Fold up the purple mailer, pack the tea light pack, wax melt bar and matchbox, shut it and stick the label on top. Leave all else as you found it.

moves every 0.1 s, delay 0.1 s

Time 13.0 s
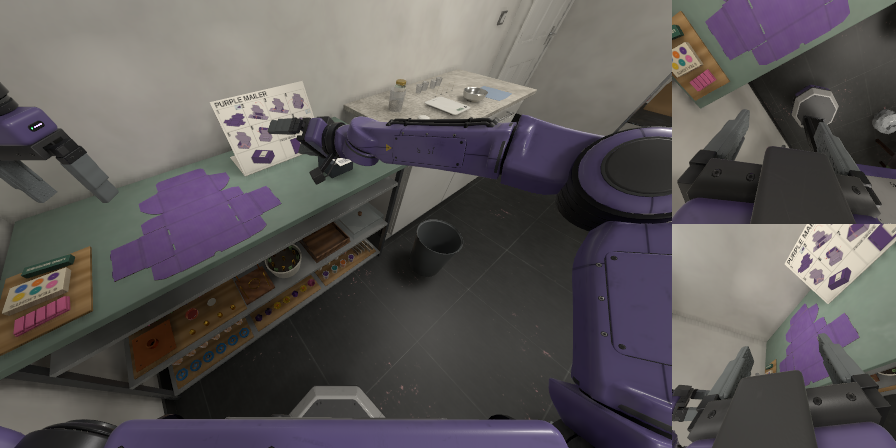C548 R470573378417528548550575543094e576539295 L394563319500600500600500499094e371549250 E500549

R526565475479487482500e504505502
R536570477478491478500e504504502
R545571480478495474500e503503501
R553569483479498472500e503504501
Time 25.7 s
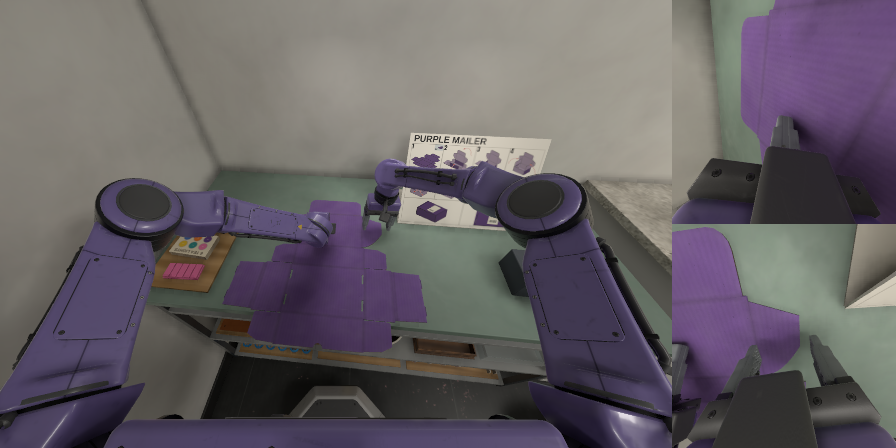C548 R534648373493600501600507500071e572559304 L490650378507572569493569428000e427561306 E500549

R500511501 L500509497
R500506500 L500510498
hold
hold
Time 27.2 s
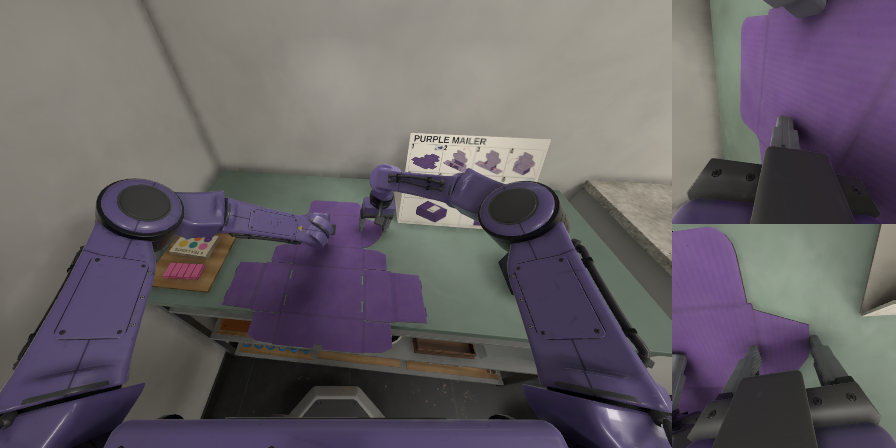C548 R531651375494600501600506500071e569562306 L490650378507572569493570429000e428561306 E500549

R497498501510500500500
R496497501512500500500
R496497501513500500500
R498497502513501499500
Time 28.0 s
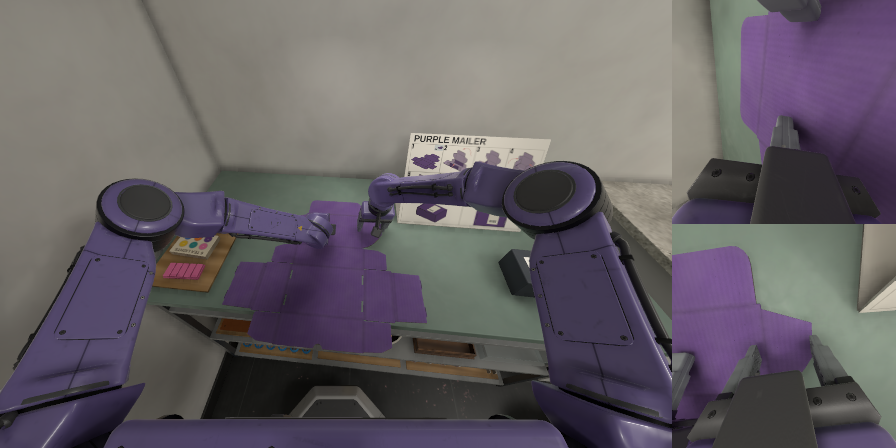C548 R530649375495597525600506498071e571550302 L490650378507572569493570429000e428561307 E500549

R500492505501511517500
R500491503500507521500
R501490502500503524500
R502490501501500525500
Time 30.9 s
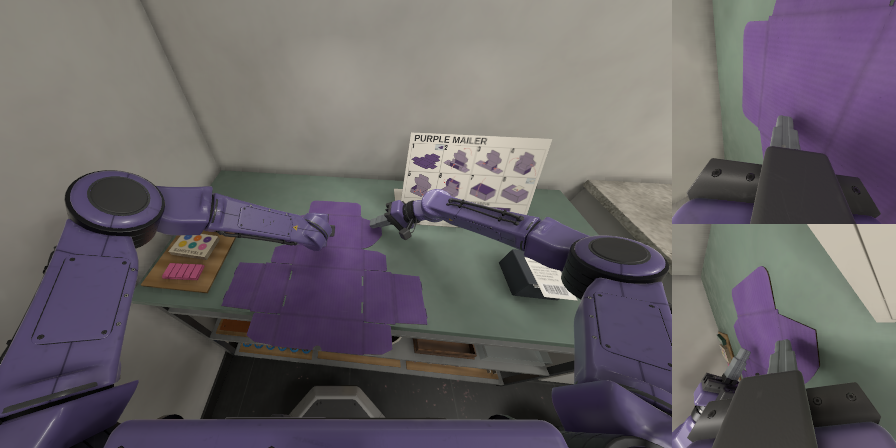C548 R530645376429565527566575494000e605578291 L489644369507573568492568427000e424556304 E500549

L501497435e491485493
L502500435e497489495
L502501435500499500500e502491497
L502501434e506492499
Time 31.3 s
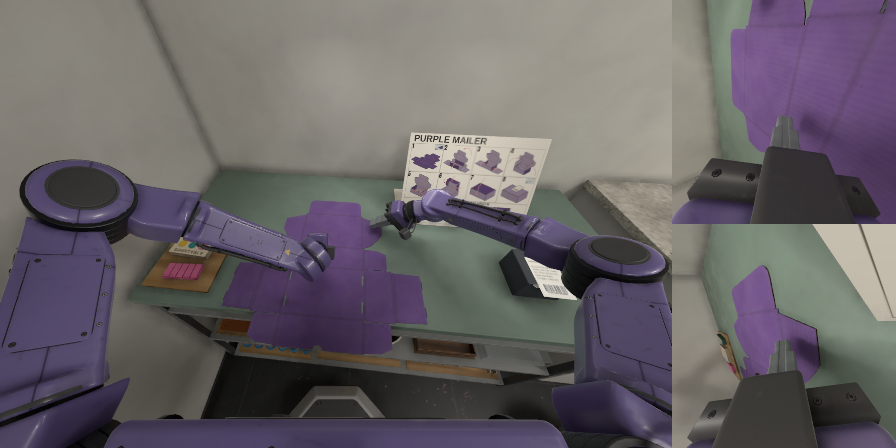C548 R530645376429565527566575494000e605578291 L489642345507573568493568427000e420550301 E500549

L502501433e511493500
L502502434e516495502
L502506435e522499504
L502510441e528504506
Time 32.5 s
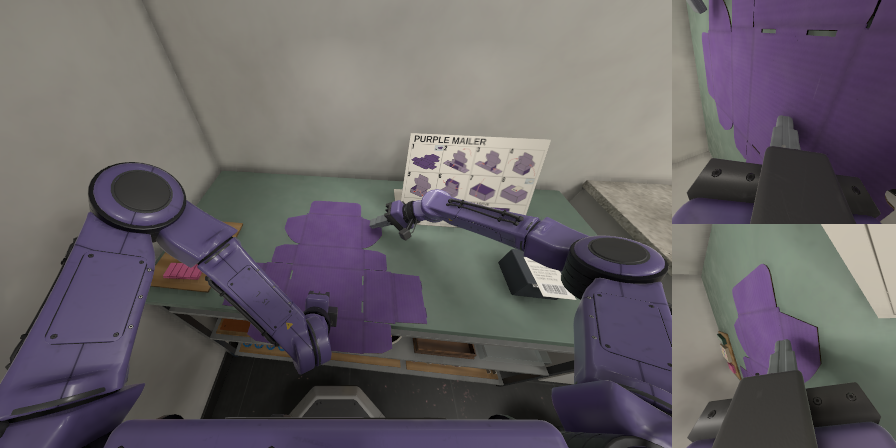C548 R530645376429565528566575494000e605578292 L490650314507571570493570429000e433553305 E500549

hold
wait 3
R501501502
hold
hold
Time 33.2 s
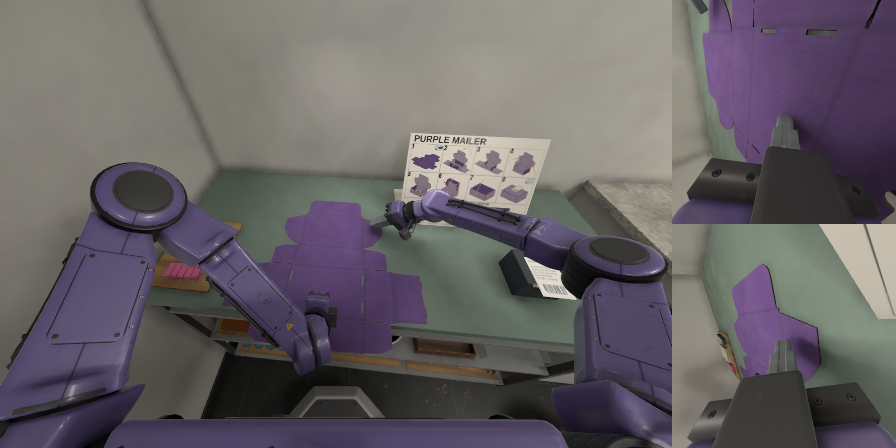C548 R531645376429565528566575494000e605578292 L491650313507571570493570429000e434553305 E500549

hold
L500498500
L499489502
L499481516e480484492
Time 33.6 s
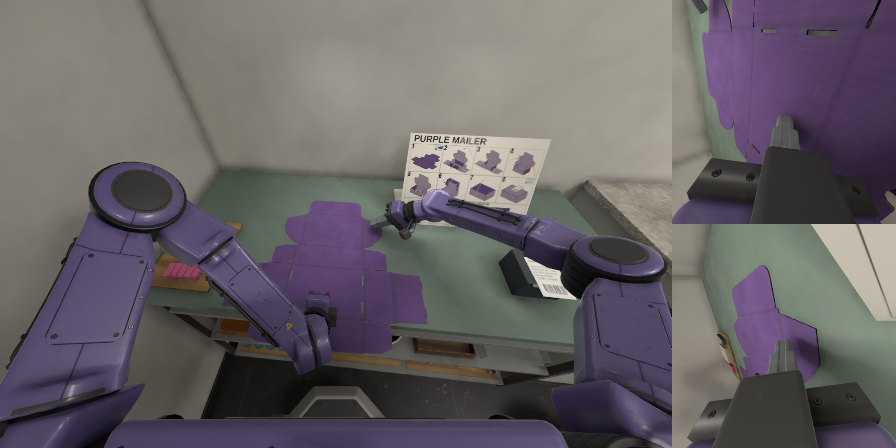C548 R530645376429565528566575494000e604578292 L490649313507572569493569428000e433552304 E500549

L498476534e472483490
R499499500 L498482551e470490492
L498490563e475498495
L499497569e482506499
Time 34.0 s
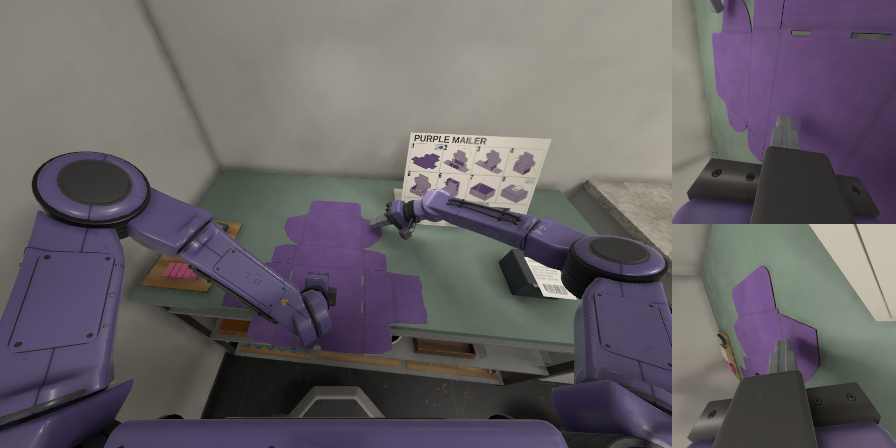C548 R530645377429565528566575494000e605578292 L490643327507573568493568427000e424548302 E500549

L500499571e489508501
L500499570e495509502
R500500499 L499499570e500509503
L499499570e504512505
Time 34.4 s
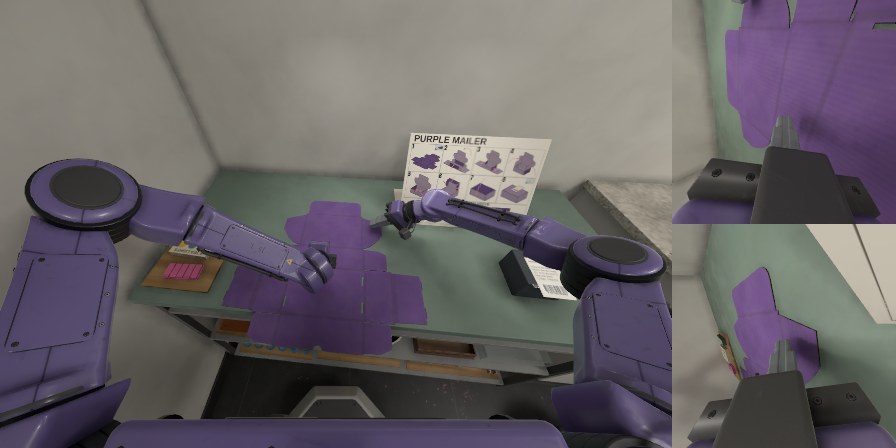C548 R530645376429565528566575494000e604578292 L490643351506573568493568427000e422551302 E500549

L499500570e508512506
L499504569e513517508
L500508564e516521509
L500513545
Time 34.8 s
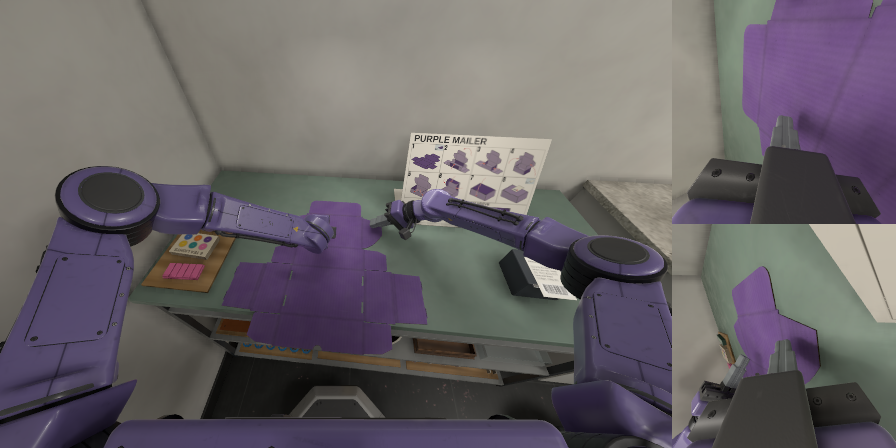C548 R530645376429565528566575494000e604578292 L490644371506573568493568427000e424554303 E500549

L500517524
L500521507
L500522500
L501517499
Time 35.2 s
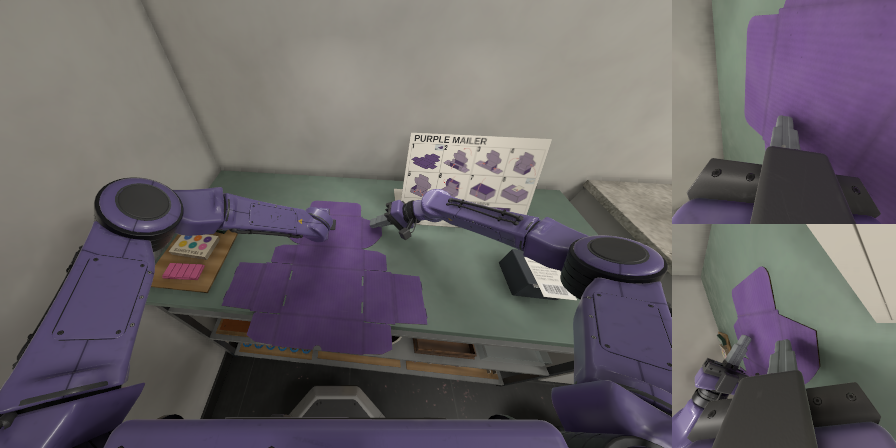C548 R530645376429565528566575494000e604578292 L490650380507573568493568427000e428561306 E500549

hold
hold
hold
hold
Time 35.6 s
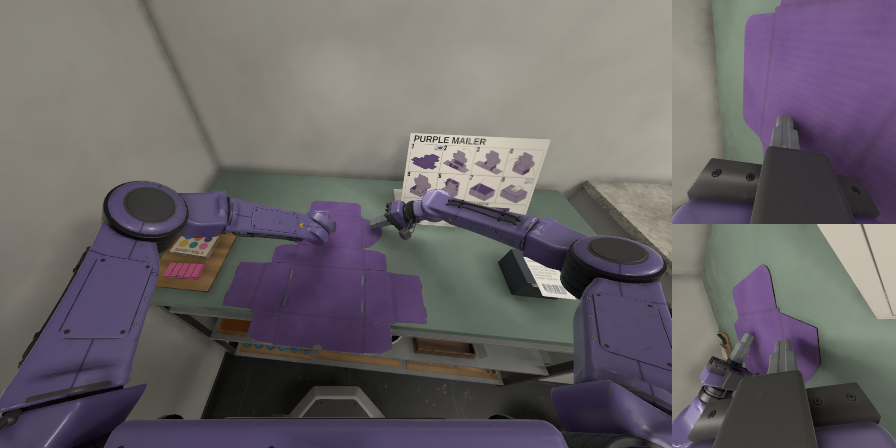C548 R530645377429565528566575494000e604578293 L490650381507572569493570429000e429562307 E500549

hold
R500497501497498491515
R501493500495496483531
R502492499493494474500
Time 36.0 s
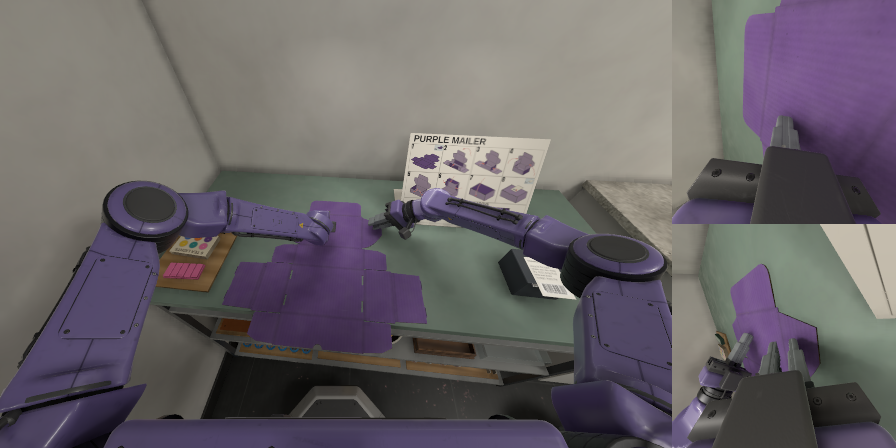C548 R530645377432568526569572494029e604577293 L490650381507572570493570429000e428562307 E500549

R505496499491493470517
R506499499491492468500e459468518
R507500500490492467517
R507502499491492467500
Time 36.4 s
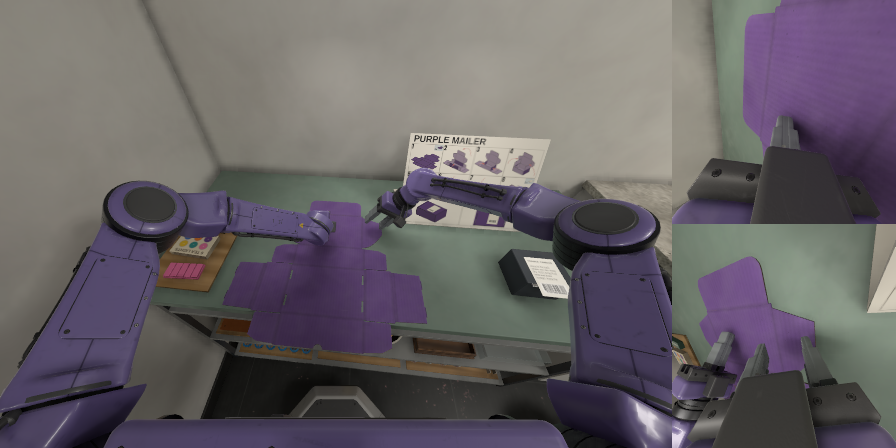C548 R532643375460591512591541495065e590563300 L490650381507571570493570429000e429562307 E500549

R507504499491493468505
R505515500493494474500
R503525500495496482500
R502527501
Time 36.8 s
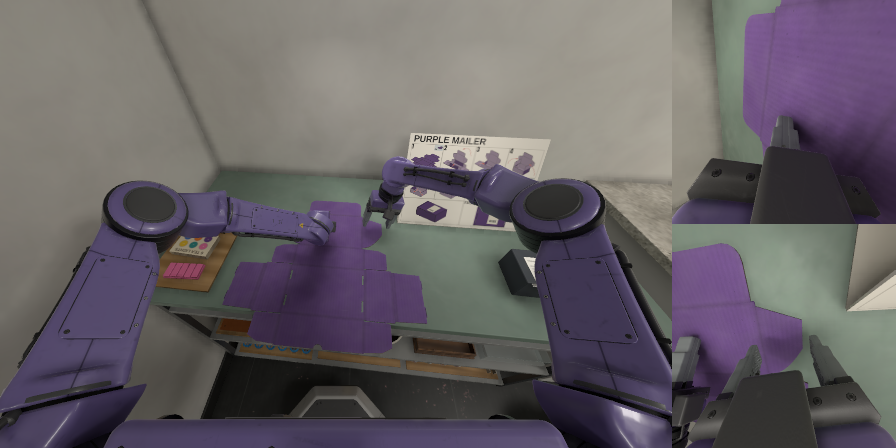C548 R534645375487599503599513499070e578560304 L490650381507571570493570429000e429562307 E500549

R501521501499499496500
R501512502
hold
R500503502
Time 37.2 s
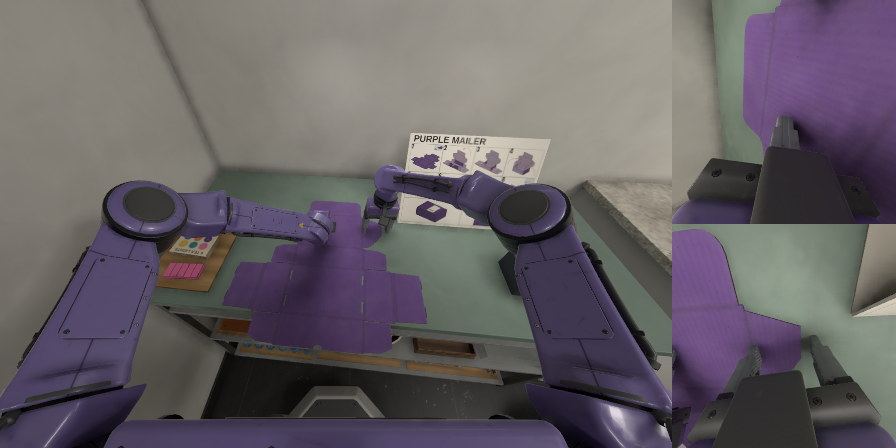C548 R534651375493600501600507501070e572563306 L490650381507571570493570429000e429562307 E500549

hold
hold
R497502502
R494500502
R492500502
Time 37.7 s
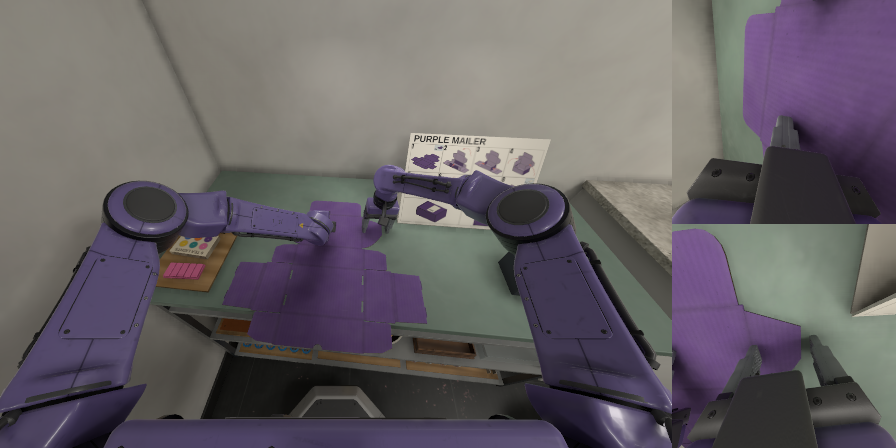C548 R534651374494600501600506501070e572563306 L490650381507571570493570429000e429562307 E500549

R492500503
R494501503
R495501502
R497500502503500500500
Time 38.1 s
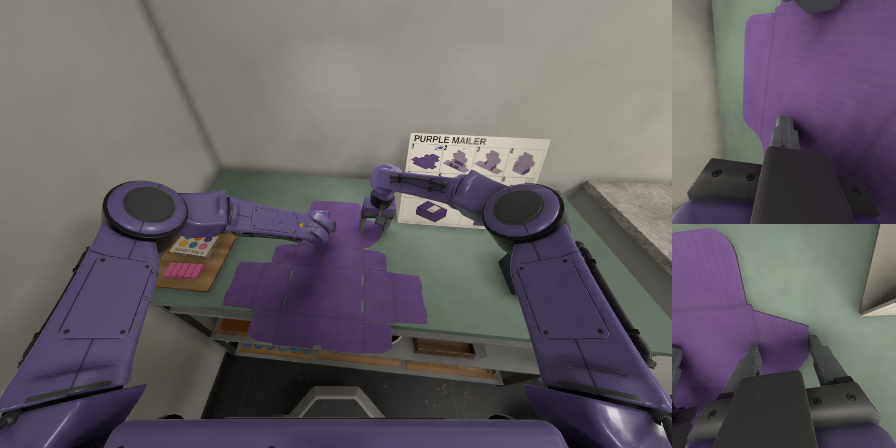C548 R531651375493600501600507501070e570563306 L490650381507572570493570429000e429562307 E500549

R496499502506500500500
R496498502510501500500
R497498501512501499500e511482494
R500498502513501499500
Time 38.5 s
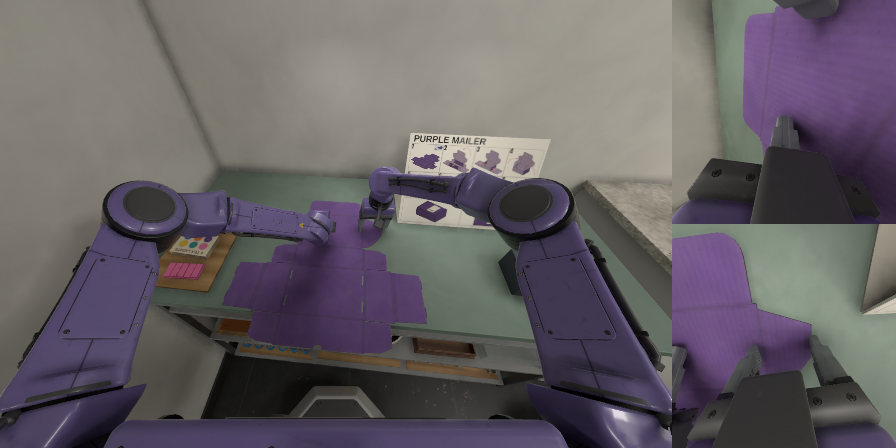C548 R531650375494599511600506500070e572559305 L490650381507572570493570429000e429562307 E500549

R499499502513501499500
R499498503511502500500
R499497503509505501500
R499495505505509506500
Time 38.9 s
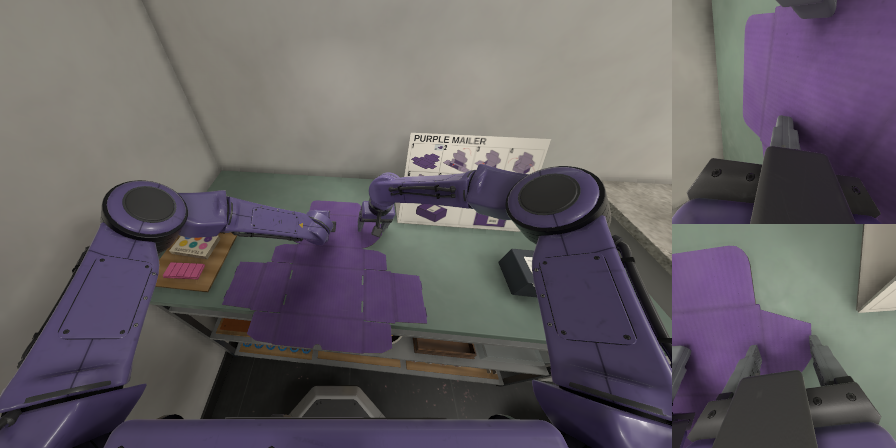C548 R530649375495597524600505499070e574553303 L490650381507572570493570429000e429562307 E500549

R499494505502512511500
R500493505500511517500
R500492503500506521500
R501491503500502524500
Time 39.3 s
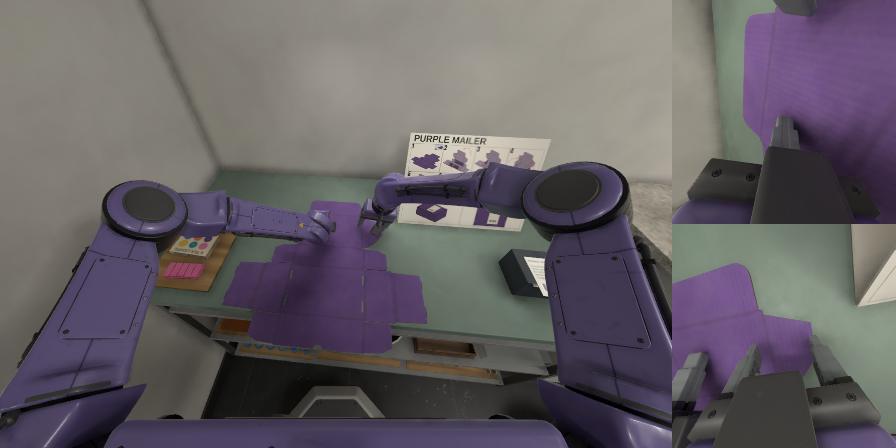C548 R530646376486595527598518488070e577552302 L490650381507572570493570429000e429562307 E500549

R502491502501500525500
R502491502501500526500
R502490502501501526500
R503490502501501525500
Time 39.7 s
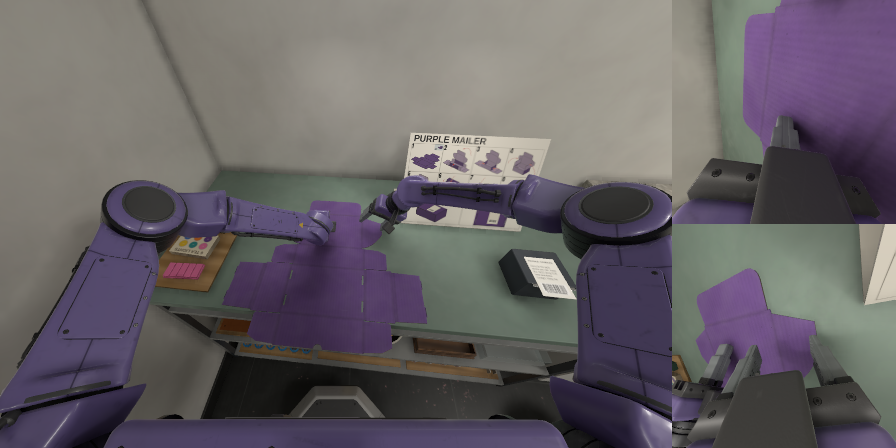C548 R530642376457585529587548487070e595559297 L490650381507572570493570429000e429562307 E500549

R504491502501500524478
R505496502501498518500
R506502502502497513468
R505506503502496508500
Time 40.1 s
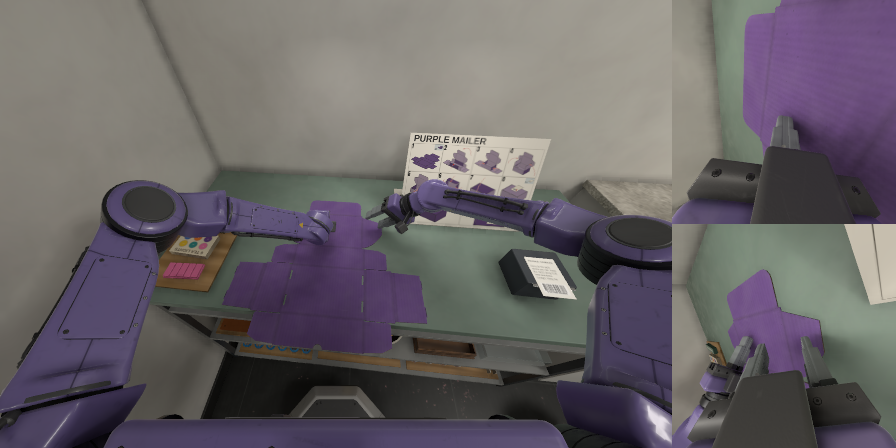C548 R531640376439574530574566488033e603567293 L490650381507572570493570429000e428562307 E500549

R504509502502496506490
R499512503501497506500
R494515502500498507500
R492513502
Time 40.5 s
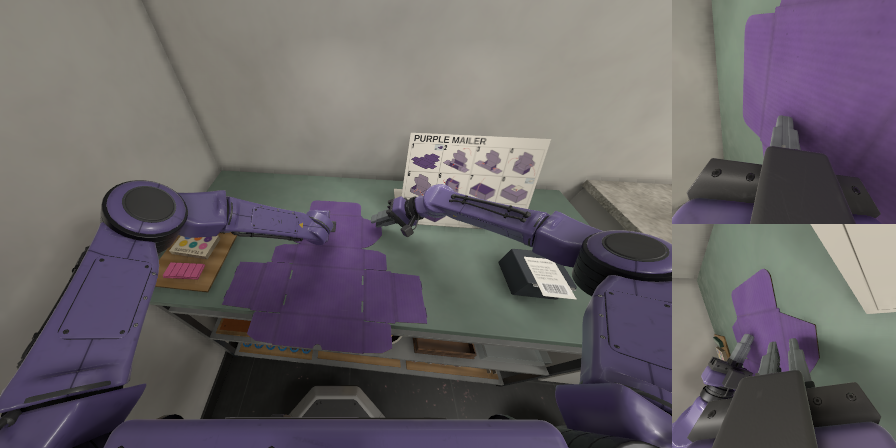C548 R532643376432567529569572493016e605576292 L490650381507572570493570429000e429562307 E500549

R495508502500499503500
hold
R500502501
hold
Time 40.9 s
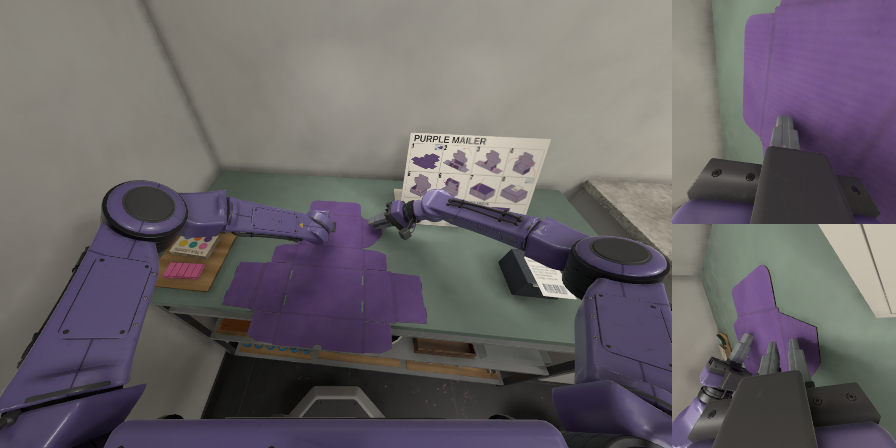C548 R531645376430565528567574494016e605578292 L490650381507572570493570429000e429562307 E500549

R500502501499500500484
hold
hold
hold
L500508499
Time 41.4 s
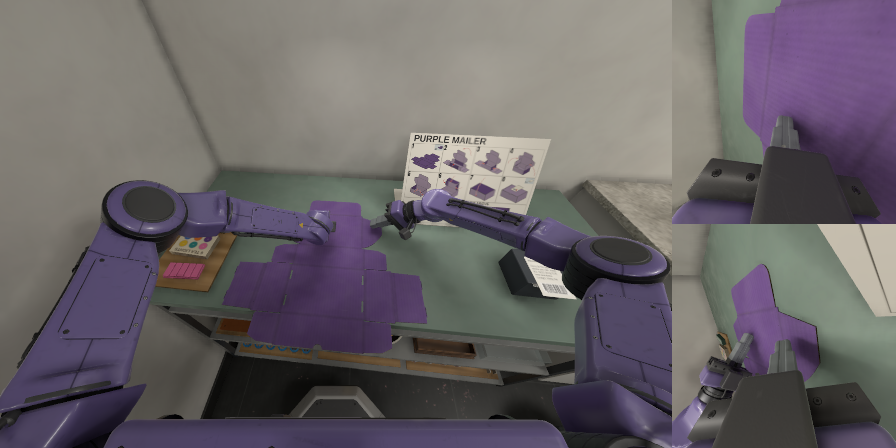C548 R531645376430566528567574493000e605578292 L490650381507572570493570429000e429562307 E500549

L500500499
R500501502 L500491496
L499482479e488481494
L498476459e482475491
L498479441e481475490
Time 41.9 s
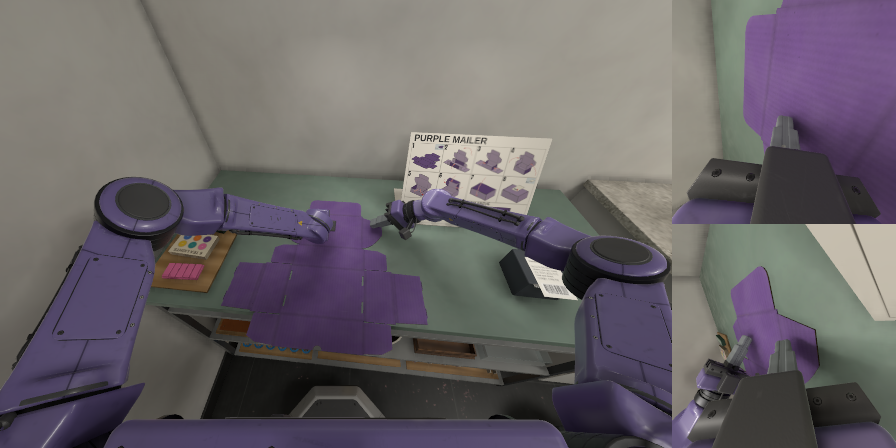C548 R531645376430566527567574493000e605578291 L490648378507573568493569428000e427559305 E500549

L499488433e483478490
L501496431e491485493
L502501431e495488495
Re501504499 L502501431e500490496
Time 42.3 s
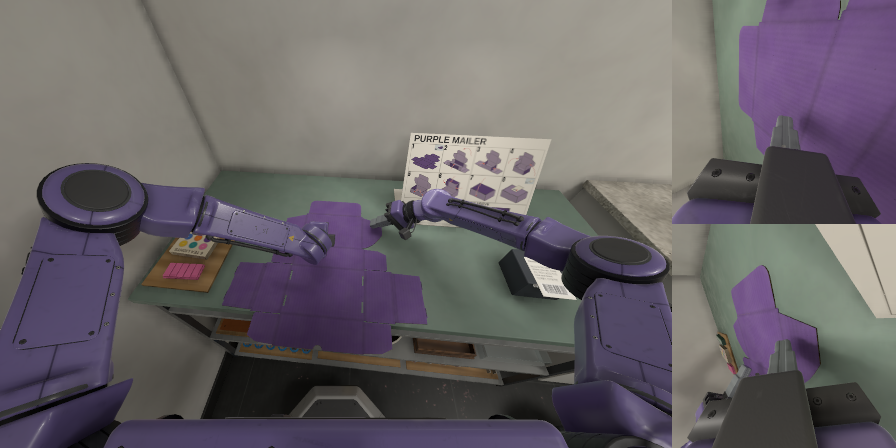C548 R531645376430566528567574493000e605578292 L489643358507573568493569428000e421552302 E500549

L502501430e504491498
L501501430e509492499
L502502431e516493501
L501505432e523498503
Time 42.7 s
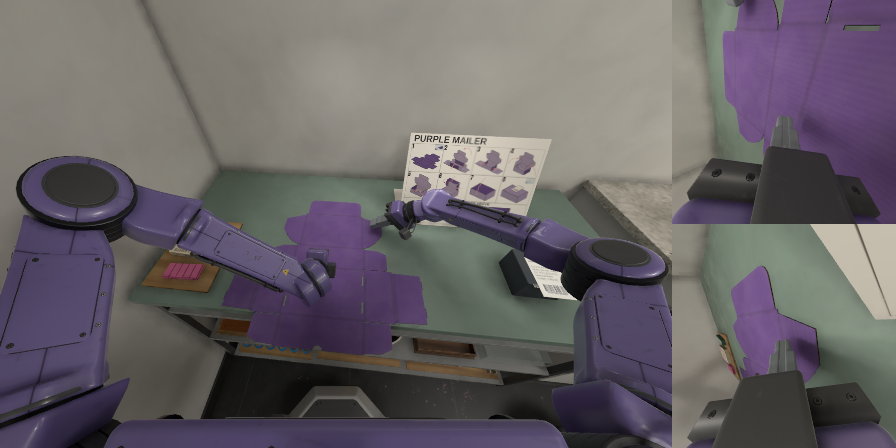C548 R531645376430566528567574493000e605579291 L490643333507573568493569428000e423548301 E500549

L502509437e527503506
L501514455
L501518476
L500521492
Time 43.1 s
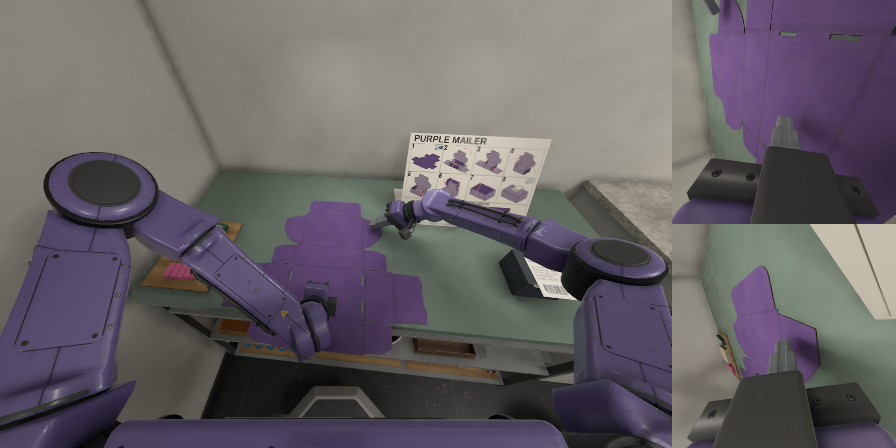C548 R531645376430566528567574493000e605579291 L490646314507573568493569427000e431550303 E500549

L500521499
L499516499
hold
hold
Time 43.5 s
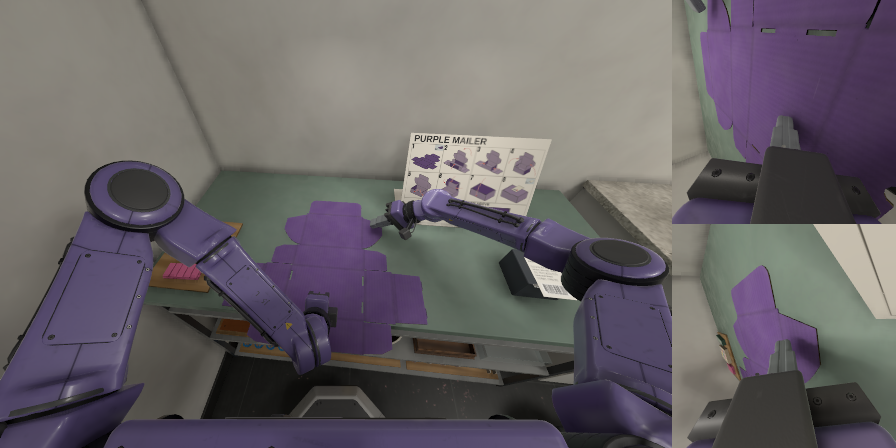C548 R531645376430566528567574493000e605579292 L490650313507572569493569428000e433553305 E500549

hold
hold
hold
L500499500
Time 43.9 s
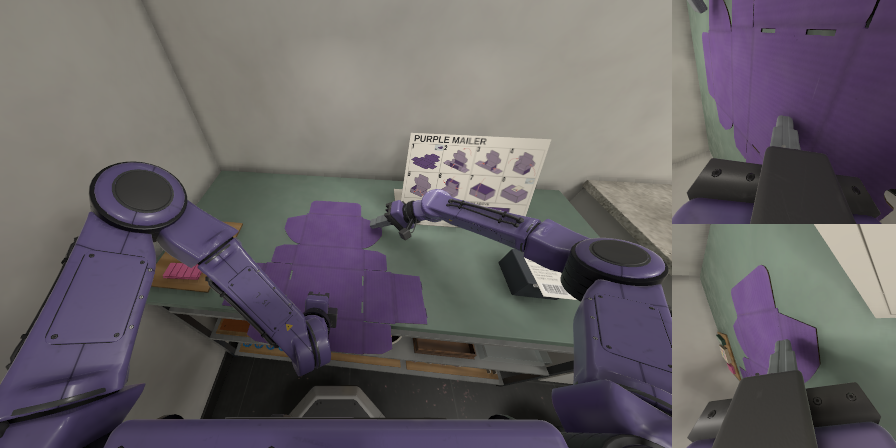C548 R531645376430566528567574493000e605579292 L490650313507571570493570429000e434553305 E500549

L499489502
L499481517e479485493
L499476535e471484491
L498482552e470491492
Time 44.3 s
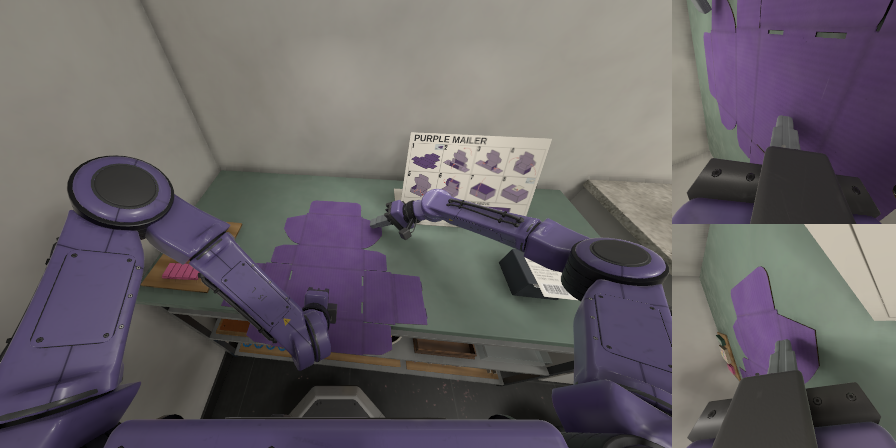C548 R530645376430566528567574493000e605579291 L490645317507573568493569428000e428549302 E500549

L498490563e476496494
L499496569e483504498
L500498571e489506500
L500499570e494508502
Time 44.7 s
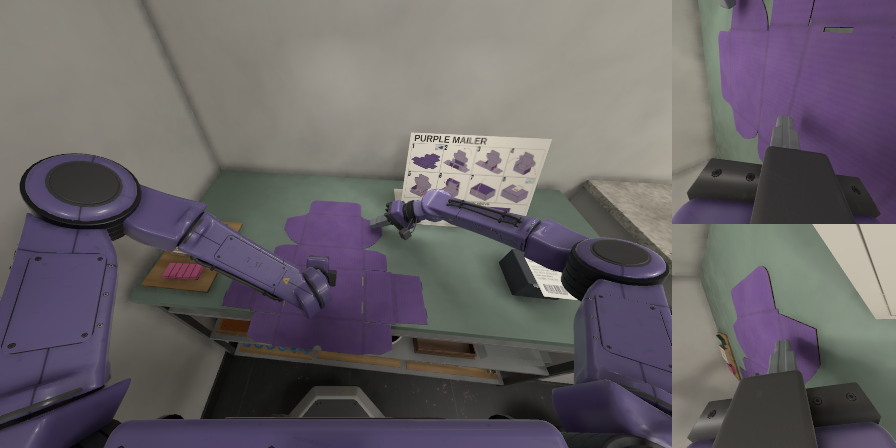C548 R531645376430566528567574493000e605579291 L490643339507573568493568427000e422549301 E500549

L499500570e499511504
L499499570e504512505
L499500570e508515507
L500503569e513517508
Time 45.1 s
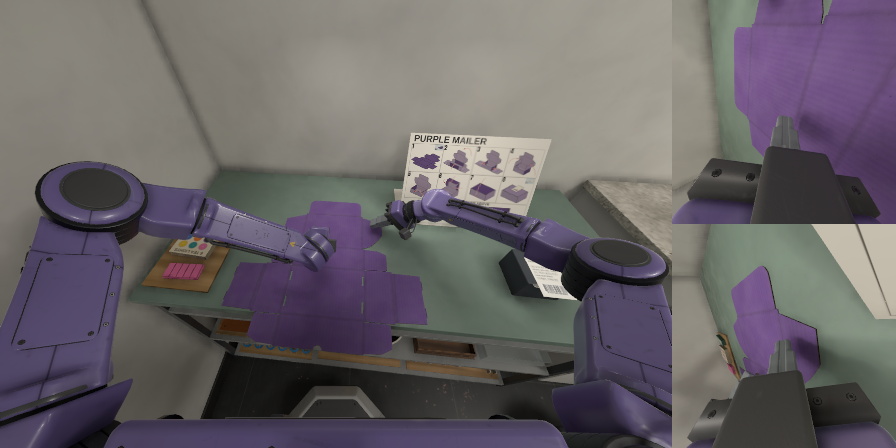C548 R531645376430566528567574493000e605579291 L490643363506573568493568427000e423553303 E500549

L500507564e515521509
L500513545
L500518523
L501522507
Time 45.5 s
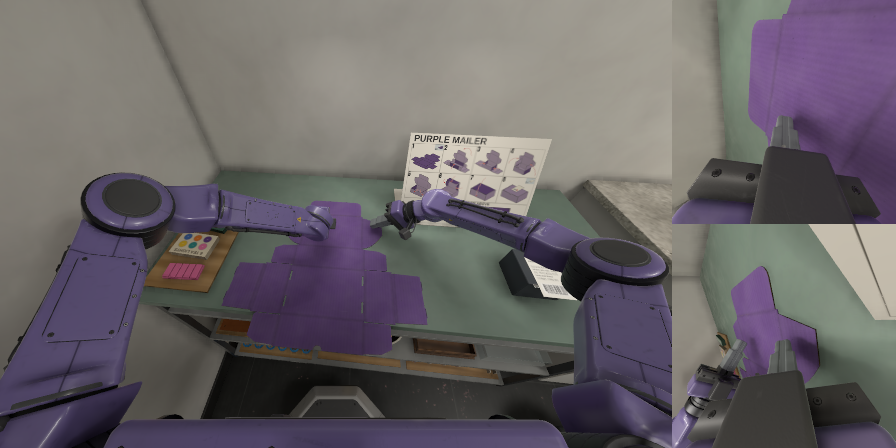C548 R531645376430566528567574493000e605579291 L490647380507573568493568427000e427559305 E500549

L501522500
L501516499
L500511499
hold
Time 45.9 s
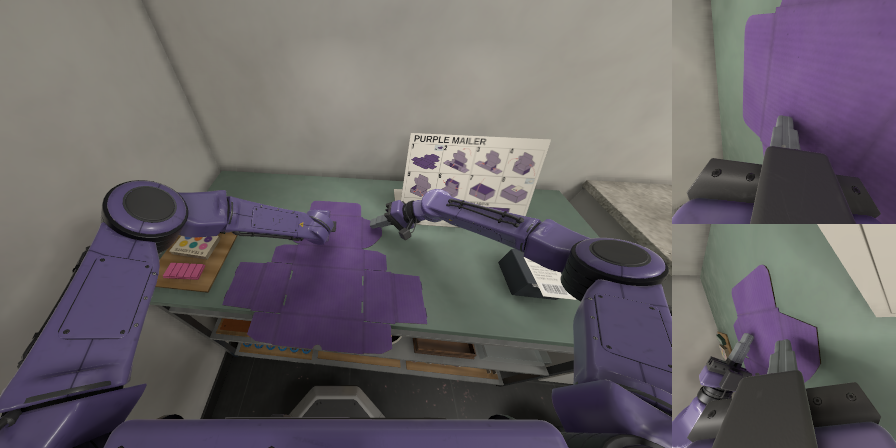C548 R531645376430566528567574493000e605579292 L490650381507572569493570428000e429562307 E500549

hold
hold
hold
R500497501498498492515
R501493500495496484531
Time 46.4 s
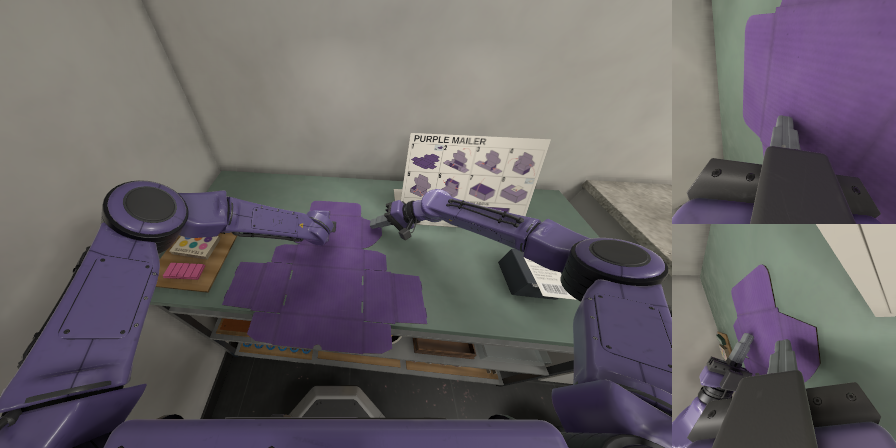C548 R531645376430566528567574493000e605578292 L490650381507572570493570429000e429562307 E500549

R502492500493493475500
R504496499491493470517
R506499499491492468500
R507500499491492467517
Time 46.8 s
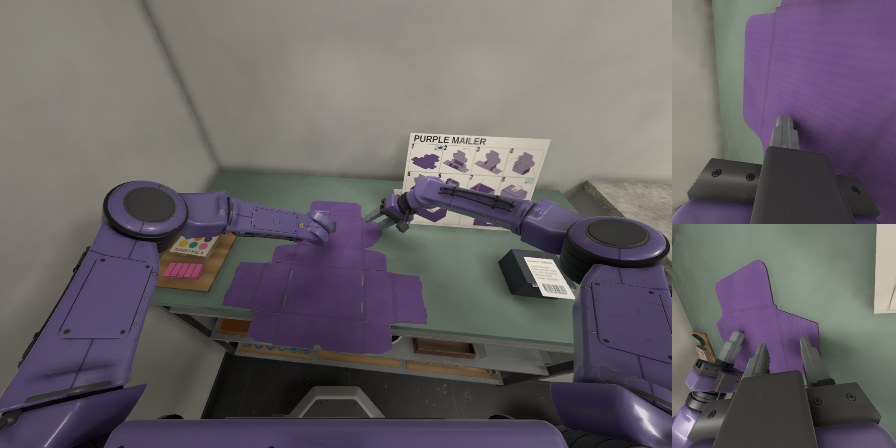C548 R531643375448584517585553494048e595566298 L490650381507571570493570429000e429562307 E500549

R507502499491492467500
R507505500491493468505e448488516
R505515500492494474500e456502513
R504525500495496482500e468512511
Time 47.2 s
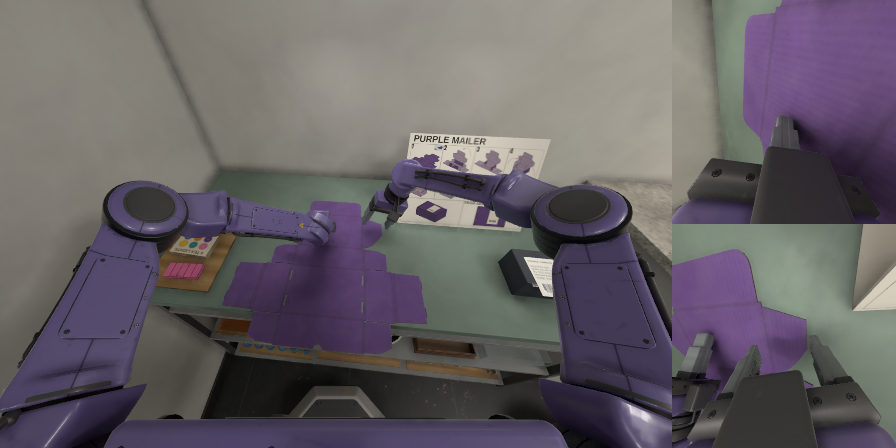C548 R533643375477597506597523498070e583560302 L490650381507571570493570429000e429562307 E500549

R502527500497498490500
R501522501
R500512502
hold
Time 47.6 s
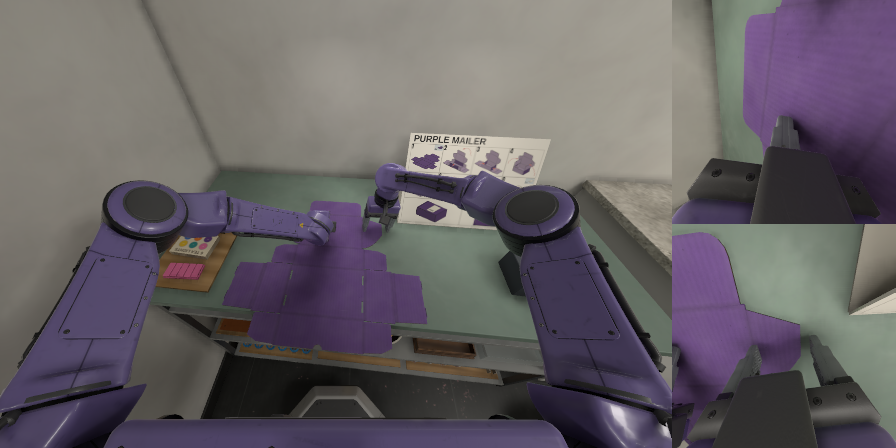C548 R534651374493600501600507500070e574565305 L490650381507572570493570429000e429562307 E500549

hold
R496502501
R493500501
R490500501
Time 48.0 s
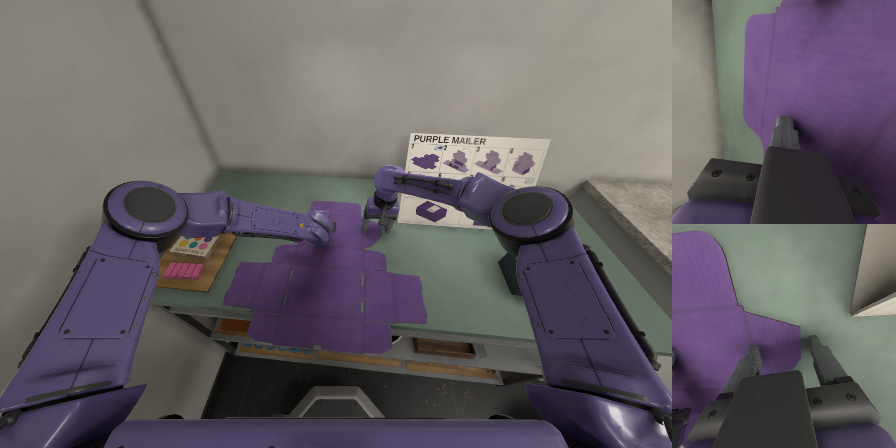C548 R534651374494600501600506500070e573565306 L490650381507571570493570429000e429562307 E500549

R490500502
R493500502
R495501502
R496500502503500500500
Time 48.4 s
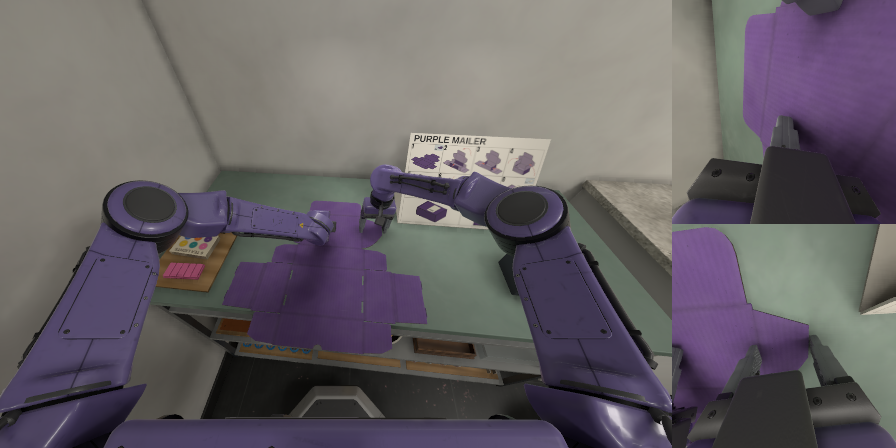C548 R531651374494600501600506500070e571564306 L490650381507572570493570429000e429562307 E500549

R495499502507500500500
R495498501510500500500
R497498501512500500500
R499499502513501499500
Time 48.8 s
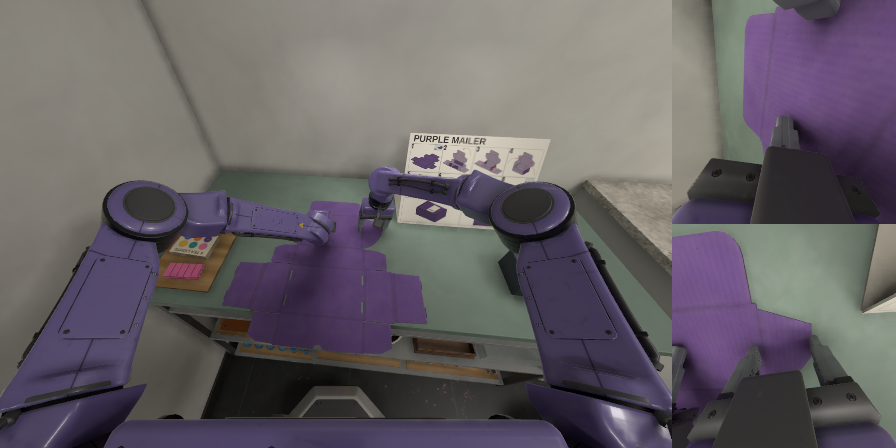C548 R530650374494599509600506500070e574560305 L490650381507572570493570429000e429562307 E500549

R500498502513501499500
R498498502511502500500
R498497503508505501500e504489496
R499495505505509506500
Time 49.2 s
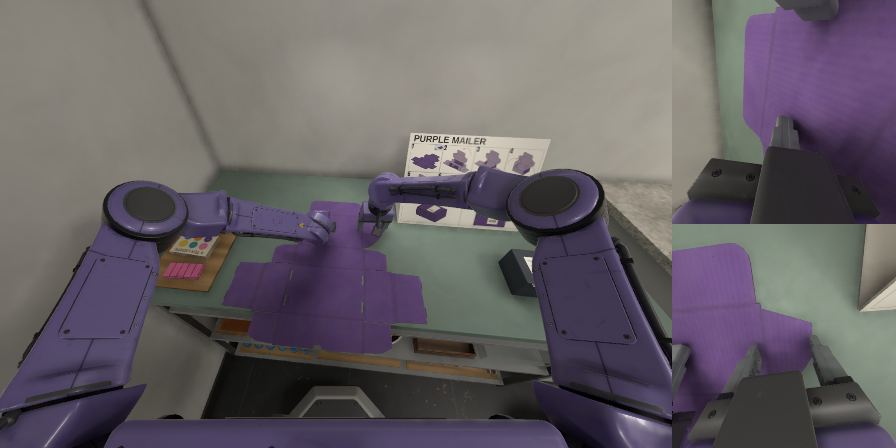C548 R530649375495597523600505499070e575554303 L490650381507571570493570429000e429562307 E500549

R499494506502513511500
R500492505501511517500
R500491504500506521500
R501490503500502524500
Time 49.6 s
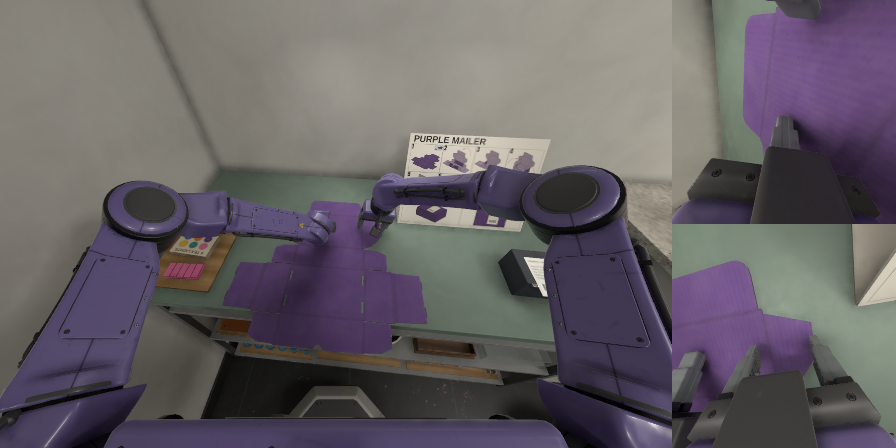C548 R529647375489596527598515489070e578553302 L490650381507572570493570429000e429562307 E500549

R501491502501500525500
R502491501501500526500
R502491501501500526500
R503491502501500525500
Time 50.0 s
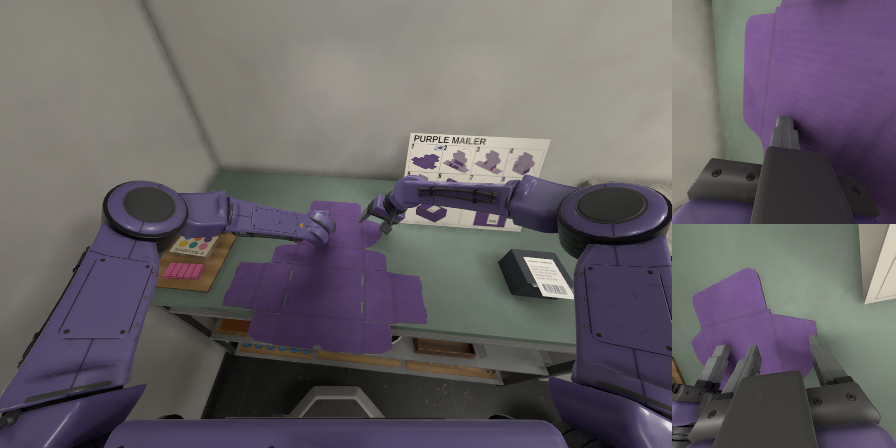C548 R530643376460587529588545487070e596561297 L490650381507572570493570429000e429562307 E500549

R504492502501500524478
R505496502501499518500
R506502502502498512468
R505506503502496508500
